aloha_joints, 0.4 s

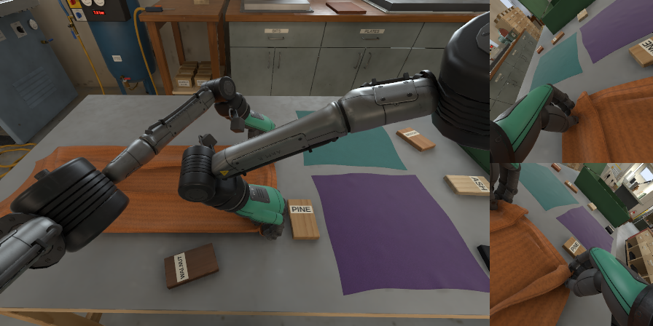R joints 113 6 -117 102 -89 100 -10, 410 -36 820, 0 -1 -100, 20 -98 1, 2, tips 16 39 124, 21 61 125, 3 51 127, -13 50 122, -28 52 109. L joints 75 5 -54 49 74 -68 -45, 633 -45 818, 0 0 -100, -27 96 0, 2, tips 14 -39 125, 21 -57 125, 4 -55 126, -13 -50 122, -28 -51 110. Torso joints 199. Base. Head 0 35. Camera 164 0 1247, 70 0 -71, 0 -100 0
[1.305, 0.081, -0.937, 0.847, 1.285, -1.185, -0.781, 0.03, 0.014, -0.039, 0.125, 0.021, -0.057, 0.125, 0.004, -0.055, 0.126, -0.013, -0.050, 0.122, -0.028, -0.051, 0.110, 1.964, 0.112, -2.045, 1.781, -1.553, 1.743, -0.169, 0.02, 0.016, 0.039, 0.124, 0.021, 0.061, 0.125, 0.003, 0.051, 0.127, -0.013, 0.050, 0.122, -0.028, 0.052, 0.109, 0.199, 0.000, 0.000, 0.000, -0.001, 0.612]

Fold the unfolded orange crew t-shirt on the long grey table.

[1.312, 0.085, -0.935, 0.847, 1.284, -1.197, -0.778, 0.00, 0.017, -0.063, 0.116, 0.021, -0.046, 0.122, 0.005, -0.047, 0.123, -0.013, -0.050, 0.121, -0.028, -0.051, 0.110, 1.972, 0.117, -2.038, 1.785, -1.546, 1.746, -0.173, 0.00, 0.017, 0.060, 0.116, 0.021, 0.052, 0.122, 0.004, 0.041, 0.122, -0.013, 0.050, 0.122, -0.028, 0.052, 0.109, 0.198, 0.000, 0.000, 0.000, -0.001, 0.609]
